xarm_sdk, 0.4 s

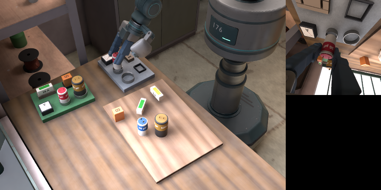R 616 -153 92, 57 -12 -81, 20 98 0, 34. Camera 1159 647 944, -43 -52 -74, -75 66 -3
arm.set_servo_cartesian([616.1, -152.9, 92.4, 180.0, 35.9, 168.5])
arm.set_gripper_position(318)

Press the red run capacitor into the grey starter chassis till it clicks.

arm.set_servo_cartesian([615.1, -153.8, 85.2, 180.2, 35.6, 168.8])
arm.set_gripper_position(0)
